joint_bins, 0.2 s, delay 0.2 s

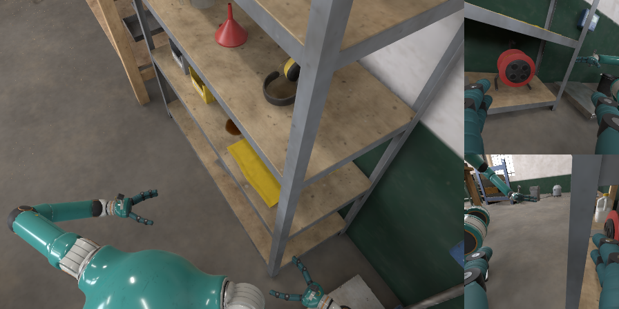R joints 5 32 37 100 128 -89 -9, 325 -348 415, 38 91 -14, 92 -39 -3, 126, tips 0 -75 146, 12 74 147, -12 74 147. L joints 45 87 -49 99 18 55 132, 465 236 417, 28 -96 -7, -93 -29 20, 126, tips 0 75 145, 12 -74 147, -12 -74 147. Torso joints 65. Camera -5 -294 1737, 51 17 -84, 26 -97 -4

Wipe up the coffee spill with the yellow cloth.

128 147 136 127 124 137 148 209 128 131 128 128 125 128 128 125 128 126 138 145 162 155 76 116 207 128 125 128 128 132 128 128 132 128 128
